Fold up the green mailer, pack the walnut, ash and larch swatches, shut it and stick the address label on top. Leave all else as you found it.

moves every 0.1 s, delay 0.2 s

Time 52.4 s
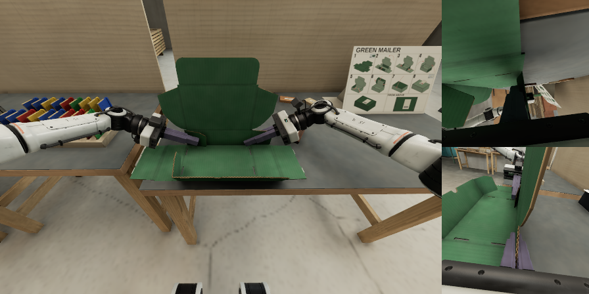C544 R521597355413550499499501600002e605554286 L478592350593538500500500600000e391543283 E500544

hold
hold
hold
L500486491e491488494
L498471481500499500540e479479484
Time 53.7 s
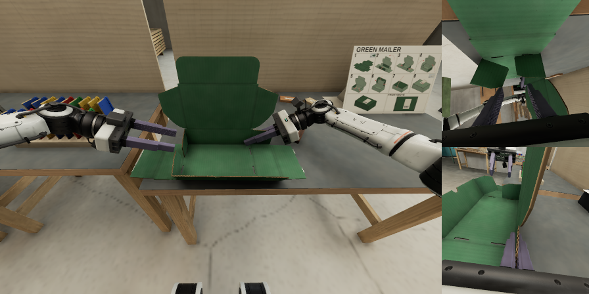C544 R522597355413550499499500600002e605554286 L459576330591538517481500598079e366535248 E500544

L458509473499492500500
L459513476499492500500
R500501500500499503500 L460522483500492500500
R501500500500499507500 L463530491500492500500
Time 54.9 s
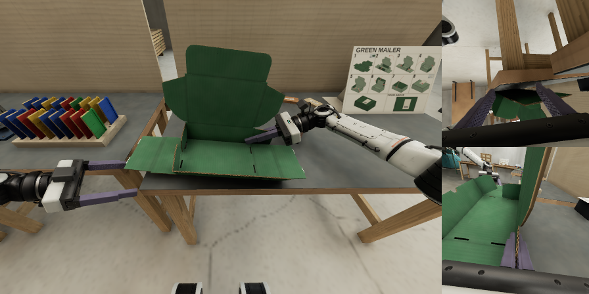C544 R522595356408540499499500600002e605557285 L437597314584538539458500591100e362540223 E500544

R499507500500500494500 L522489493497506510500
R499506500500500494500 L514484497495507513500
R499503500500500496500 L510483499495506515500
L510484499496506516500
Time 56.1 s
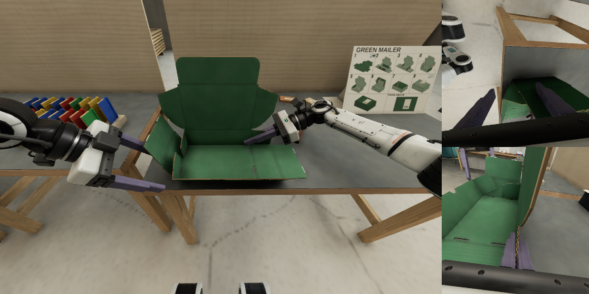C544 R522597355413549498499501600002e605554286 L459584311549581531470483594100e367527248 E500544

L512498514506497509500
L505499519504499506500
L501500522503500504500
L502499522503501505500
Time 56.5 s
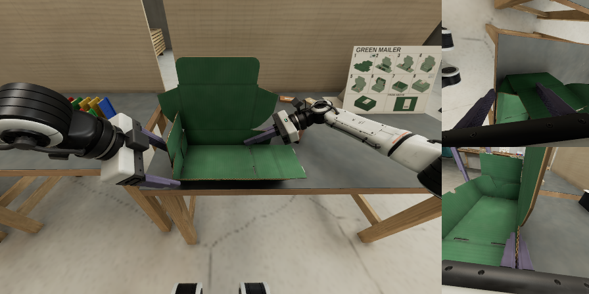C544 R521597355413550499499501600002e605554286 L466583316532585541469468590100e375518262 E500544

L505497517504503508500
L508496512504505510500
L512497507502508512500e524482520
R498502499 L514501504498510513500e527481521
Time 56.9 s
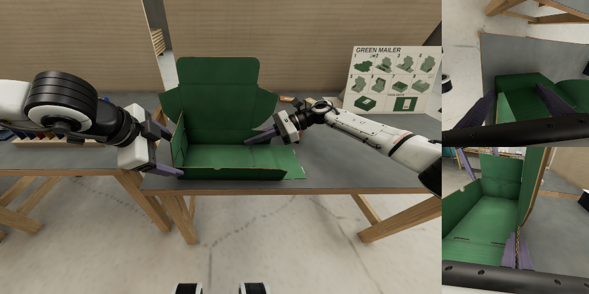C544 R522597356413549499500501600002e605554286 L467582324524586544475462589100e382514269 E500544

L517505503494508510500
L519508503491505507500
L519510502490504505500
L517513502490503505500
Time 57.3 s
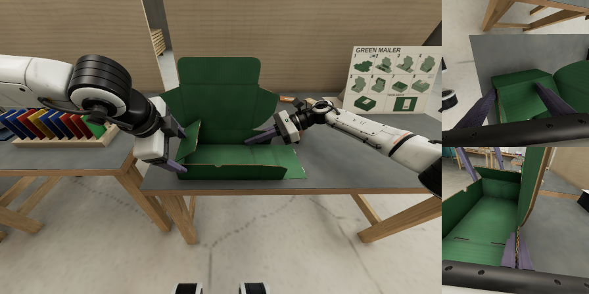C544 R522597356413549500500500600002e605554286 L472582326514592538491463593100e394508278 E500544

L509517501490503506500
L502520501492504506510
L496516500495506505500
L493511500498508504500
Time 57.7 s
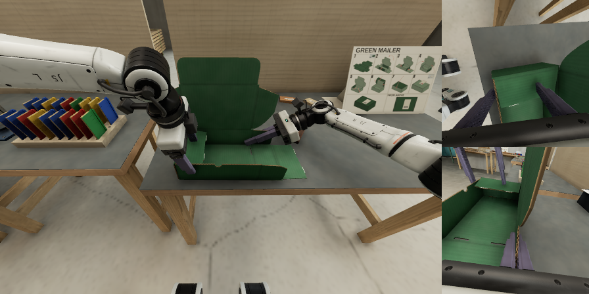C544 R522597356413550500500500600002e605554286 L477587327506597524498476597100e404509286 E500544

L492509499499510503500
L490509499500511503519
L489508499500513504500
L486508499500515506509
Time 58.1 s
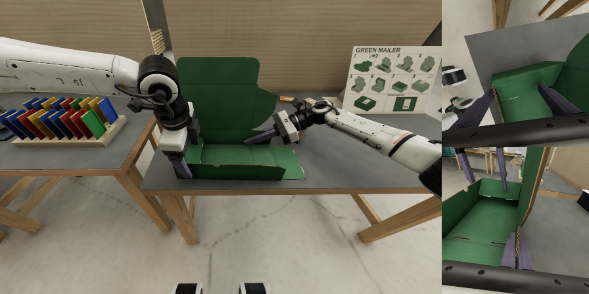C544 R522597356413549500500500600002e605554286 L475590327503598522512478597118e403510286 E500544

L485509498500517507500
L485509499500517506491e493501496
L488508503500517506500
L491505508502517506481
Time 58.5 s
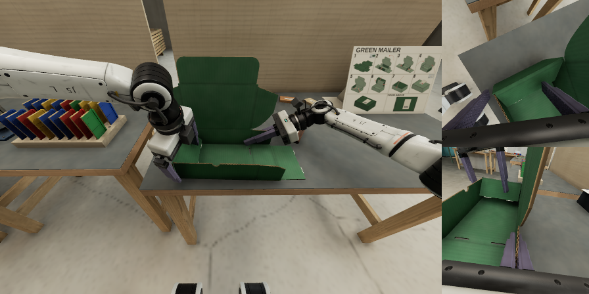C544 R521597356413549500500500600002e605554286 L470592327501597524536477590128e401511284 E500544

L493504511503516506500
L493504511503516506471
L493503511503517506500
L494503512504517505490
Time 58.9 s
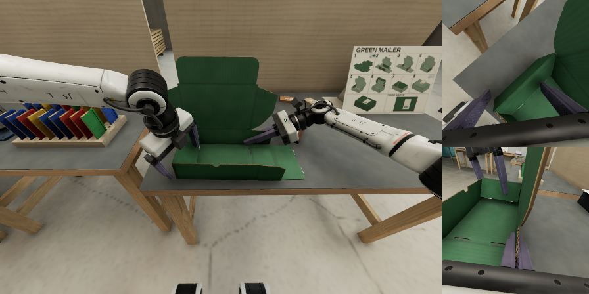C544 R521597355413550499499501600002e605554286 L467594330500596528560478577101e400512284 E500544

L496503513505516506500
L498502512506515507490
L500502513507514507500
L500502513508514507491
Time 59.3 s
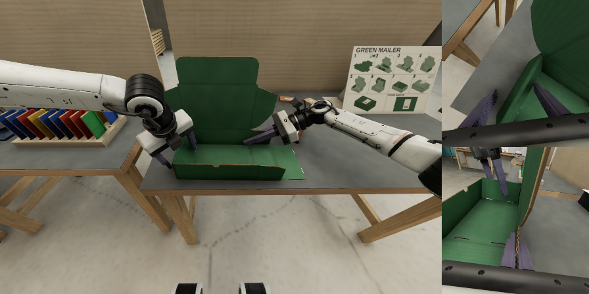C544 R521597355413549499500501600002e605554286 L465595335499594535580479557080e399513284 E500544

L500502513508515507500e502497500
L500502513509515507492
L500502513509514508500
L500502512509513508494
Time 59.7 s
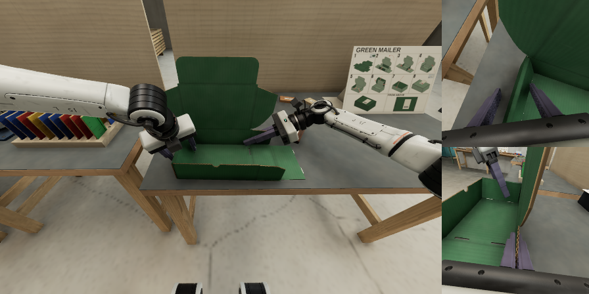C544 R521597356413549500500501600002e605554286 L465595340499589546592483535063e399512284 E500544

L501502511510512508500
L501501511511511509494
L501501510511511509500
L501501509511510508500
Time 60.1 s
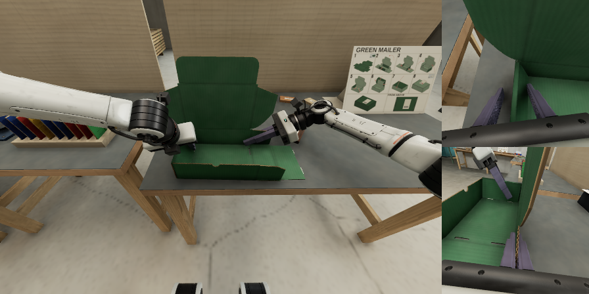C544 R521597356413550500500501600002e605554286 L466596345499581559599491514051e401512285 E500544

L501501506507507505500
hold
hold
L499501501500499500460
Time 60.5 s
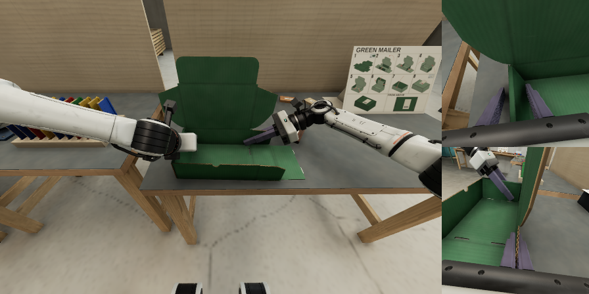C544 R521597356413550500500501600002e605554286 L466596348500573568600500500051e401513285 E500544

L499501501500499500460
L500501501500500500460
hold
hold
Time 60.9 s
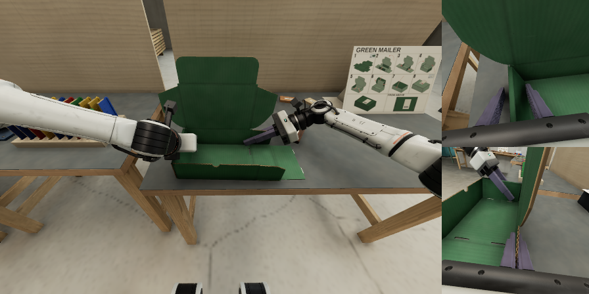C544 R521597356413550500500501600002e605554286 L466596348500573568600500501051e401513286 E500544

L496500500500499501465
hold
L500502501499499502500
hold
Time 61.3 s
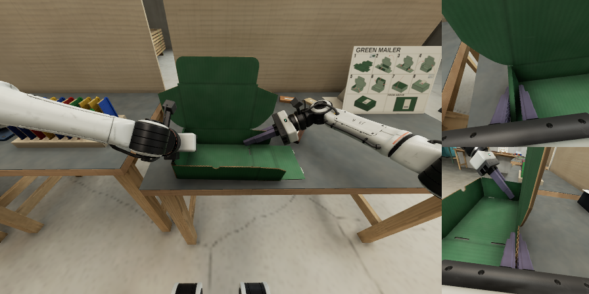C544 R521597356413550499500501600002e605554286 L466596348501573569600498500014e400513285 E500544

hold
hold
hold
L500501502505499500509
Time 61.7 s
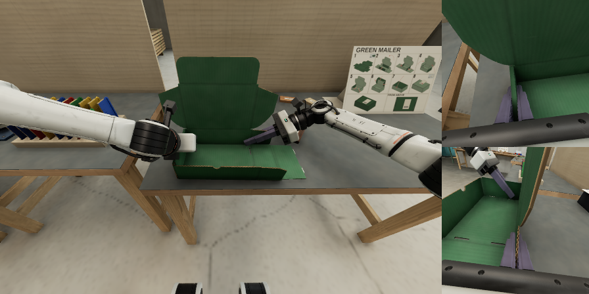C544 R522597356413550500500500600002e605554286 L466596348500573569600500500009e401513285 E500544

L500500503512499500500
L500497505518499500500
L500497506522498500500
L501503504516498500500e510516511
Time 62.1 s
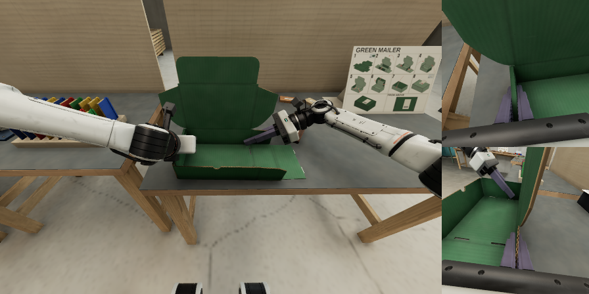C544 R522597356413550500500500600002e605554286 L466595349500566575600500500009e400515286 E500544

L501511501e509510508
L500515500503499500509
L500517500
hold
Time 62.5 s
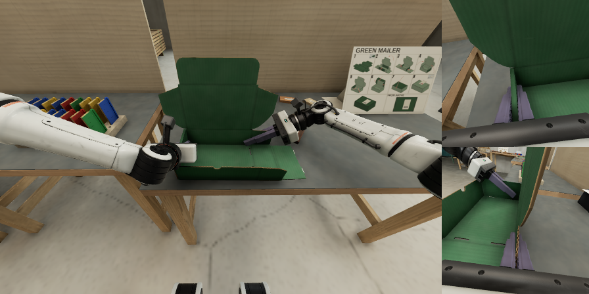C544 R522597356413550500500500600002e605554286 L466596350500556583600499500010e402518288 E500544

L500513501
L500505501
L500497501
L500496501
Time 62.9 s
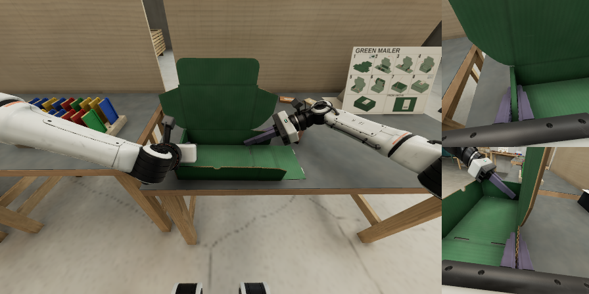C544 R522597356413550500500500600002e605554286 L466596350500558581600499501010e402518288 E500544

hold
hold
R500502500500499499528 L500500501502499500490
hold
hold
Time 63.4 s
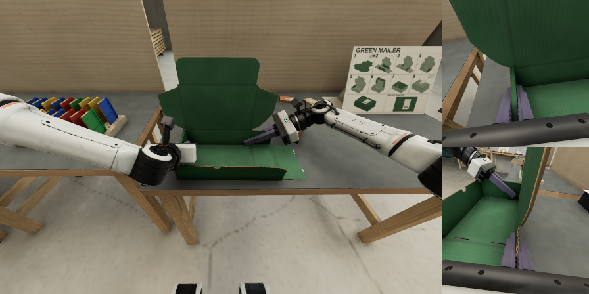C544 R521597356413550499499500600002e605554286 L466595350500556583600500501010e402518288 E500544

hold
R503500500
R517495499500500501500
R533490499
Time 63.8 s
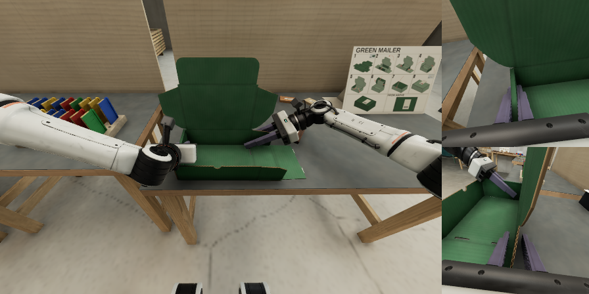C544 R521597355413550498498500600030e605554286 L466595350499556583600500501009e402518288 E500544

R541487498501501502500
R537486495501500503500
R520492482
R500497470500500502500
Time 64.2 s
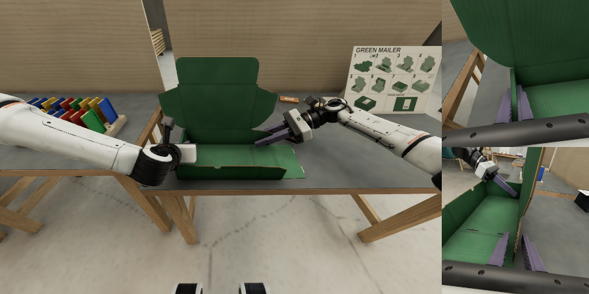C544 R535593354412548500499500600030e611553281 L466595350499555583600500501009e402518288 E500544

R486500469500500503500e520498479
R479500475499499503500e511499487
R473500484499499503500
R470500491
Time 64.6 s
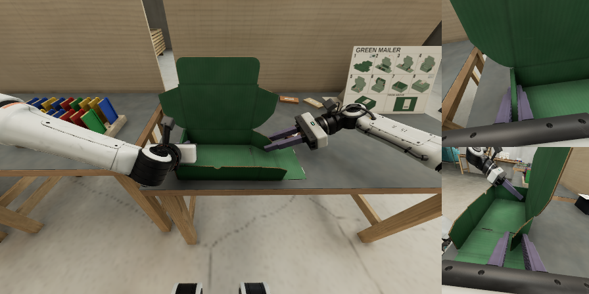C544 R535592343410544500499499600031e620552273 L466594350500555583600500500009e402518288 E500544

R469501501500500502500
R470501508500500502500
R474501516500499502500
R480500520500500502500
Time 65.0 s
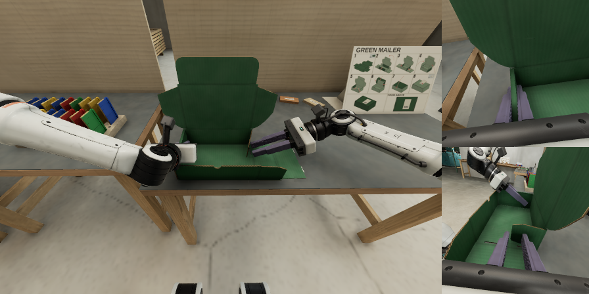C544 R522592341409541499499500600030e616555276 L466595350499556583600500501009e402518288 E500544

R488500515
R496500507
hold
R501500498500500500470
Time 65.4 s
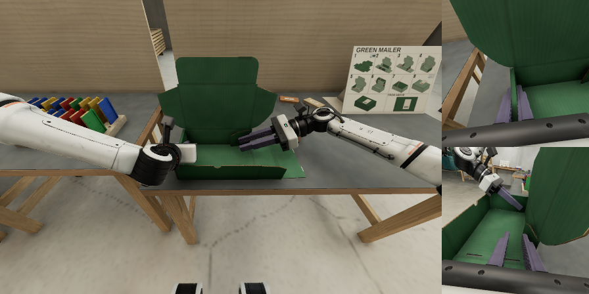C544 R515592347408539499499500600030e610556281 L465595350499556583600500502009e402518288 E500544

R503500480500500499500
R507500462500500498500
R515500456500500497500e532489467
R524501460500499497500e529488466
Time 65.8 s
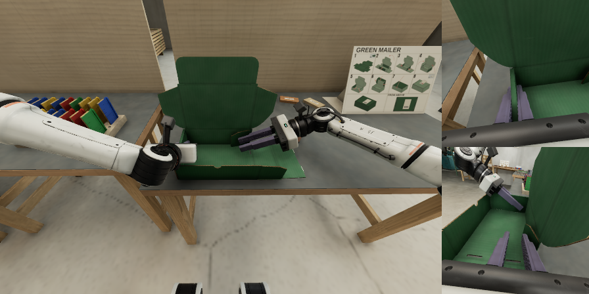C544 R516592342409540499499500600030e616555275 L466595350499556583600500502009e402518288 E500544

R536500473500499498500e523489470
R545500485499499497500
R549500492499499497500
R548500492500499497500
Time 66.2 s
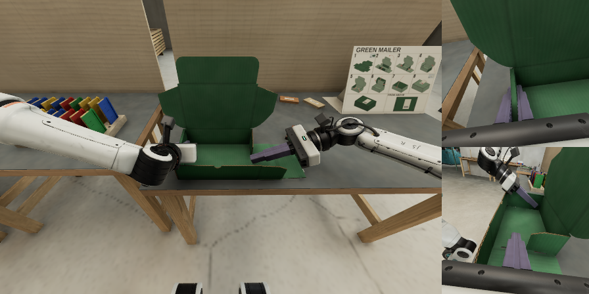C544 R529592327410544500499499600000e627550262 L466594350499555583600500501009e402518288 E500544

R544501484500500497500
R536500475500500497500
R516500464500499497500
R495500460499499497500
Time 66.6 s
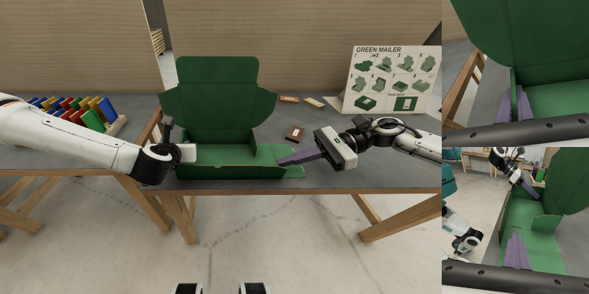C544 R548592322412548500500500600000e633546250 L466594350499556583600500501009e402518288 E500544

R474501472499500497500
R463500490500500498500
R475500510500499499500
R494500525
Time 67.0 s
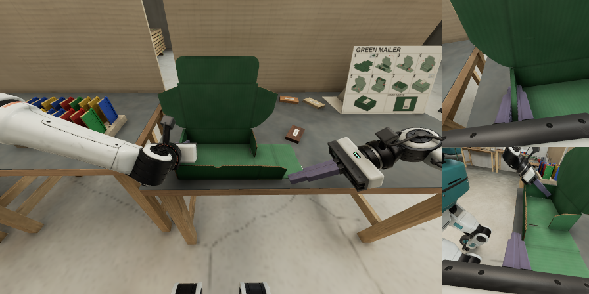C544 R544592308415552500499500600000e635544244 L466594350499555583600500501009e402518288 E500544

R499500532500500501500
R493500533500500502500e489504528
R485500530e487504529
R478500524500501501500
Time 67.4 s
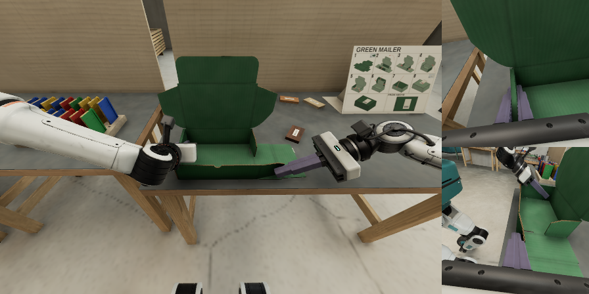C544 R539592318414552499498500600000e631547255 L465594350498555583600500503009e403518288 E500544

R472500516500501501500
R469500509501501502500
R468500499
R469500490500501502500
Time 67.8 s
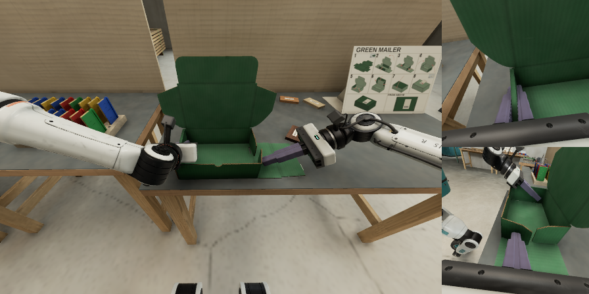C544 R529592327413550498498500600000e625550265 L466594350498555583600500503009e403518288 E500544

R473500482500500502500
R479500477500500502500
R488500484
R496501493
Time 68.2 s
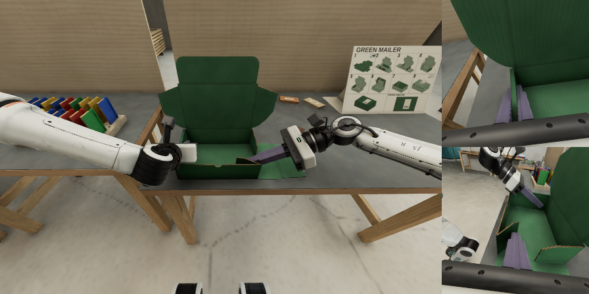C544 R516592322412548499499500600000e625551266 L466594350499555583600500502009e402518288 E500544

R499501497
hold
hold
hold
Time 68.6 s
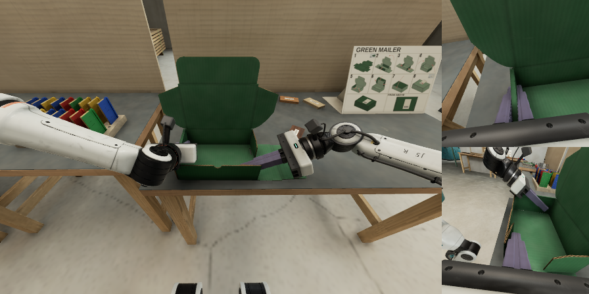C544 R515591319412547500499500600000e625551265 L466594350500555583600500500009e402518288 E500544

R499486508
R501471518500500500535
R511463524500505501500e500484504
R523466525500509502500
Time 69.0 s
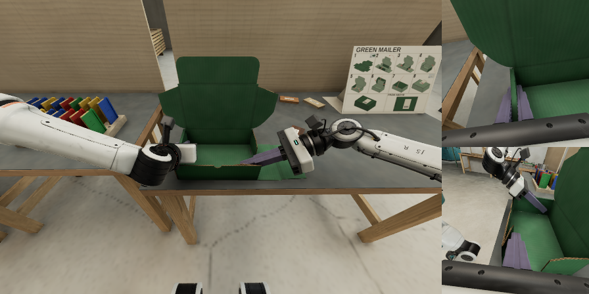C544 R515585323412547500499500600000e624550267 L466594350499556583600500501009e402518288 E500544

R536479522501511502500
R545493520501512502500
R549502518501512503500
R550505517501512503500
